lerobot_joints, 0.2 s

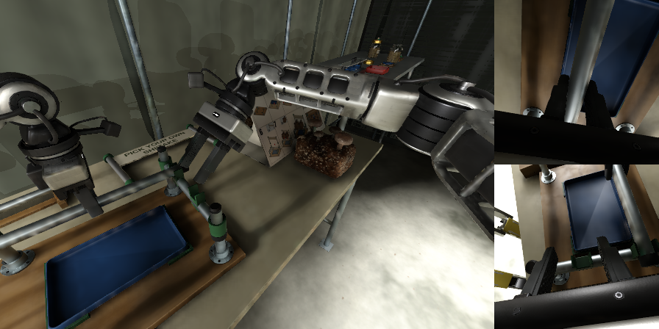R joints 92 28 -86 80 -47 75 -67, 446 8 205, -32 65 -69, 90 44 0, 52. L joints 101 46 -97 99 -82 89 -12, 459 207 140, 0 0 -100, -90 -43 0, 21. Torso joints 297. Base. Camera 125 -20 444, 78 -18 -60, -23 -97 0
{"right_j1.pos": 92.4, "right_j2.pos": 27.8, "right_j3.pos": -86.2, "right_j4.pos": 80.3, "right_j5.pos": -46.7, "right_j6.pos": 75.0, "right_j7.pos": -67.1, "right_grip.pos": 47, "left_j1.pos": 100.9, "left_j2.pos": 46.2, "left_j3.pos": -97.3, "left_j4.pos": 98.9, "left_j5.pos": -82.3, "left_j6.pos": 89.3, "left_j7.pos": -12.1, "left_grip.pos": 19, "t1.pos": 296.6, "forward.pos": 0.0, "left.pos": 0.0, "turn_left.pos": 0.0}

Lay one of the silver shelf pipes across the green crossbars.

{"right_j1.pos": 92.4, "right_j2.pos": 27.8, "right_j3.pos": -86.2, "right_j4.pos": 80.3, "right_j5.pos": -46.7, "right_j6.pos": 75.0, "right_j7.pos": -67.1, "right_grip.pos": 47, "left_j1.pos": 100.8, "left_j2.pos": 46.2, "left_j3.pos": -97.4, "left_j4.pos": 98.9, "left_j5.pos": -82.4, "left_j6.pos": 89.2, "left_j7.pos": -12.1, "left_grip.pos": 36, "t1.pos": 296.6, "forward.pos": -0.1, "left.pos": 0.0, "turn_left.pos": 0.0}
